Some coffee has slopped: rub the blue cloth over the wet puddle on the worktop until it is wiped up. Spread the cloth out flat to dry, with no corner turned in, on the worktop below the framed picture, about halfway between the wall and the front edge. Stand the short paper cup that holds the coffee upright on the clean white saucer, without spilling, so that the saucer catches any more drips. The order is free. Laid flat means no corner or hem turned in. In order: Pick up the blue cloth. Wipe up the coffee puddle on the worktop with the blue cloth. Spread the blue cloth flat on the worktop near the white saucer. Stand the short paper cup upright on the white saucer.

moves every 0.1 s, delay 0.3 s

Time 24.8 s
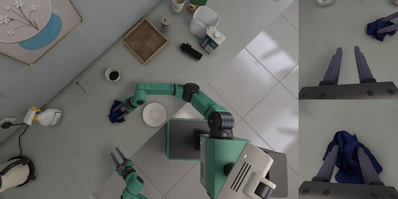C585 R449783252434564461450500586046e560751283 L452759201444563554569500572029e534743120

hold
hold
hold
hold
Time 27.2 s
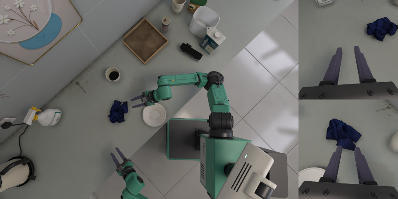C585 R476766268426564482477500597030e589742296 L452759201444563554569500572029e534742120

R491511503 L508516536501512501500
R489514503 L510520542501514501500
R489514503 L511520545502515501500
R490514503 L511520544502515501500
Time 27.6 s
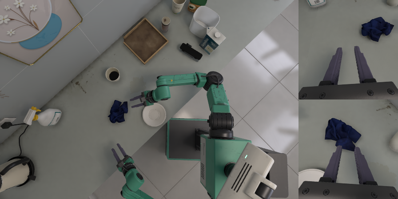C585 R474769269426565483477500597030e587742296 L454764211449562560576500565029e533744125

R490513502 L511520543502515501500
R490513502 L511520541502514501500
R490512501 L508519533501511501500
R492513500 L505518524501507501500
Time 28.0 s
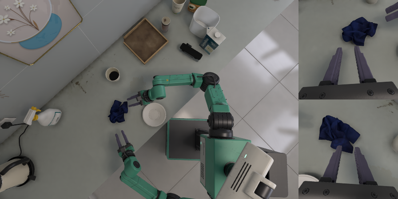C585 R469775270426565482477500597030e584744295 L458773230464560571589499546029e531746138

R493515499 L502518516501504501500
R493517497 L500518510
R494515497 L499515505
R497512498 L499512502
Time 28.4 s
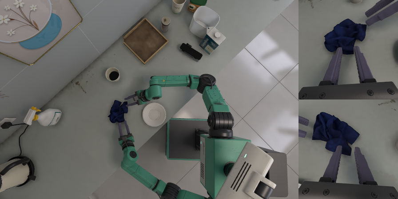C585 R464782271426565482477500597030e580747293 L460782242472559576594500535029e531746149

R500506499 L500507500
hold
hold
R500505500501500499495
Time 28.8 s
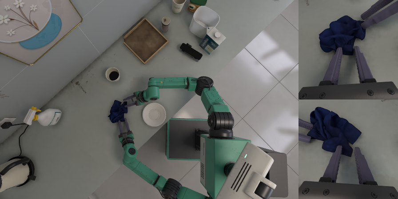C585 R462786270425564482477500597030e579749291 L459786244472558576594500535029e532746153

hold
hold
R501505500500500499495
hold
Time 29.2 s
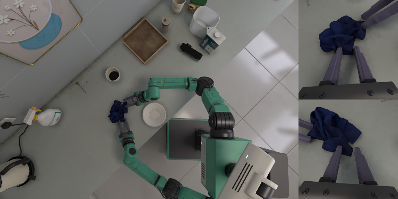C585 R462786270425563483477500597025e579749291 L459786244471558576594501535029e532746153

R501505500501500498495
hold
R501505500501500499495
hold
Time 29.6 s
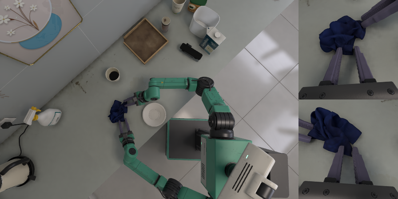C585 R462786270425563482477500597016e579749291 L459786244471558576594501535029e532746153

R501505501500500498497
hold
R501505501501500499497
R501505500501500499500
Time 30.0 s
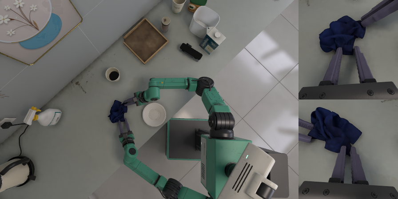C585 R462786270425563482477500597007e579749291 L459786244471558576594501535029e532746153

hold
hold
hold
R500499513500499498505
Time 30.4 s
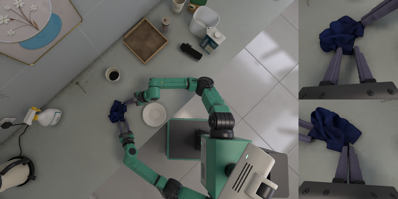C585 R462786270425563482477500597004e579749291 L459786244471558576594501535029e532746153

R500493525501499497500
R499490532
R499490533
R500492533 L502504499
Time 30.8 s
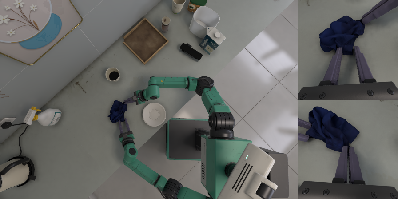C585 R462785275426565482476500597004e578747292 L459786244471558576594501535029e532746153

R500494532
R499496530
R499497526
R500498516
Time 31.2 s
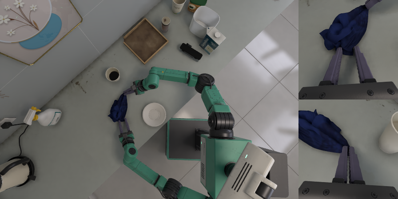C585 R462782289427565482476500597004e578745294 L459786244471558576594501535029e532746153

hold
hold
hold
hold
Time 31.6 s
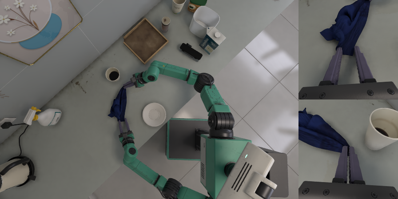C585 R462781297426565482476500597004e577744295 L459786244471558576594501535029e532746153

L502504498499500499495
hold
hold
L502504498499500498495
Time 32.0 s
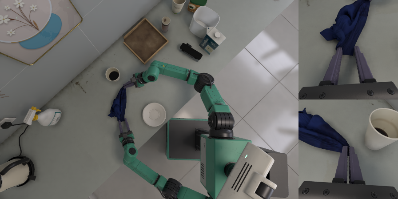C585 R462781297426565482476500597004e577744295 L459786244471558576594501535029e532747153

hold
L502504498499500499495
hold
L502504499499500499495
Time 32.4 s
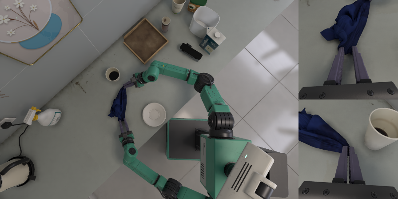C585 R462781297426565482477500597004e577744295 L459786244471558576594501535020e532746153

hold
L502504499499500498497
hold
L503504498499500499497
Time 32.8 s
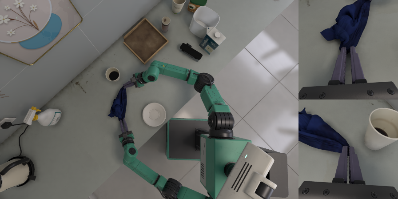C585 R462781297426565482477500597004e577744295 L459786244471558576594501535010e532746153

hold
hold
hold
hold
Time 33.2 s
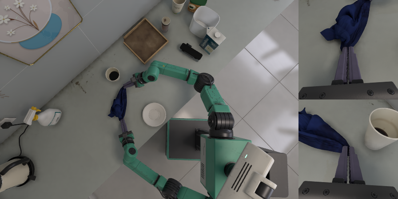C585 R462781297426565482477500597004e577744295 L459786244471558576594501535002e532747153

R493486497500501502500 L496489496500496499505
R484471494499503504500e489498500 L490473493501492500500e496497492
R479459491499504505500e484495500 L484457491502488502500
R476453490499504507500 L482450489502486502500
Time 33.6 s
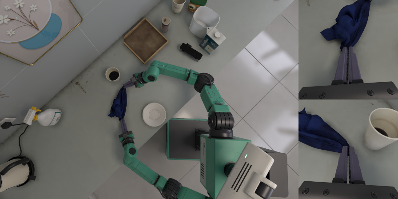C585 R460779296426565483477500597004e576744295 L458785244470558576593500537002e532746152

R474450490500505508500 L481446489503486502500
R472452490499505507500 L480448489503486502500
R470454489499505507500 L478451488503485503500
R467456488499504508500 L475453486502485503500
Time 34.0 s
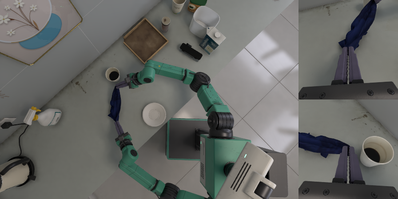C585 R450761293419558487483499599004e569741295 L450765240454555570584501554003e528742147

R464459486500505508500 L473456485503485502500
R462461485499505507500 L473459485503485502500
R460464484499505507500 L472463484503486503500
R458467484500504507500 L471465483502486503500
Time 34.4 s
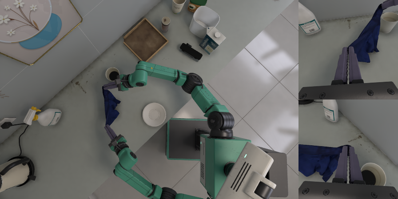C585 R435743288413549492490499600004e556737292 L439745235438550561571501571003e523733146

R457469484500504507500 L470466483502486502500
R458470484499505507500 L471467483502486502500
R465474486499505506500 L476472485502488502500
R473480489500504505500 L482478487502491502500
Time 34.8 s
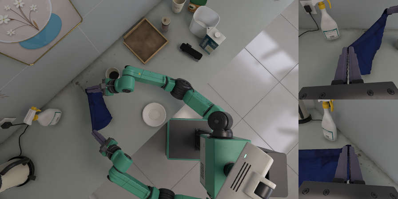C585 R417728282409541496496500600004e539730282 L426730228426546548555500584003e520723150

R486488494 L491487492501495502500
R497496498 L498496496500498501500
hold
hold
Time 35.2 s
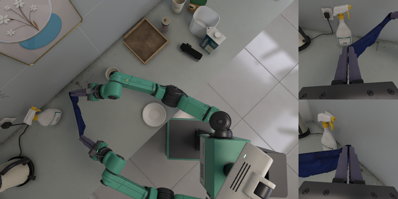C585 R404720277406535500501501600004e530721273 L417721224419543540544499590003e519715154

hold
hold
hold
hold
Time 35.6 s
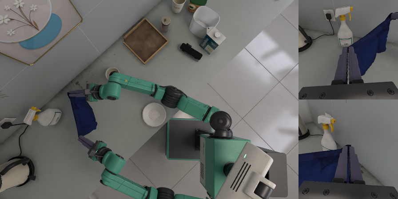C585 R404719277406534500501501600004e530721273 L417721224419543539543499590003e519714154

hold
R502501500
hold
hold
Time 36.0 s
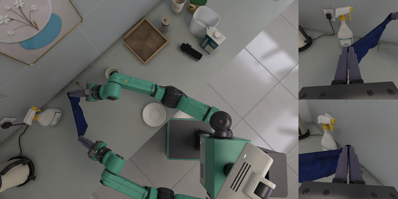C585 R404719277406534500501501600004e530721273 L417721224419543539543499590003e519714154

hold
hold
hold
hold
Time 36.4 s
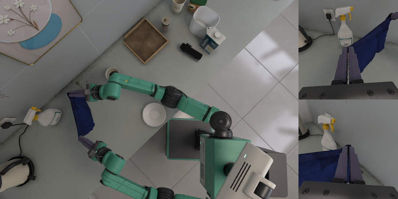C585 R404719277406534501501501600004e530721273 L417721224419543539543499590003e519714154

hold
hold
hold
hold
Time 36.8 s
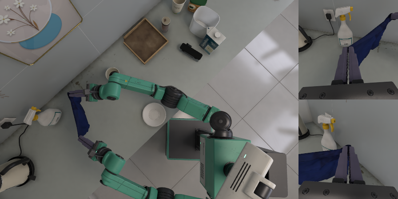C585 R404720277406535501501501600004e530721273 L417721224419543539543499590003e519714154

hold
hold
hold
hold
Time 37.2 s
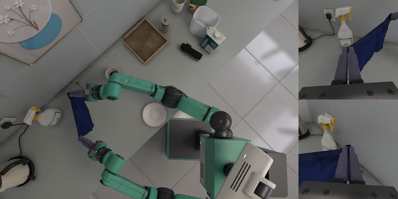C585 R404720277406535501501501600004e530721273 L417721224419543539543499590003e519714154

hold
hold
hold
hold
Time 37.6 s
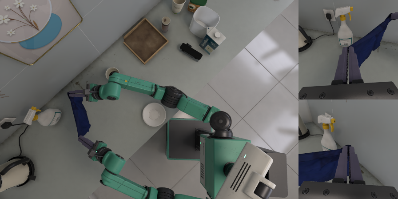C585 R404720277406535501501501600004e530721273 L417721224419543539543499590003e519714154

hold
hold
hold
hold
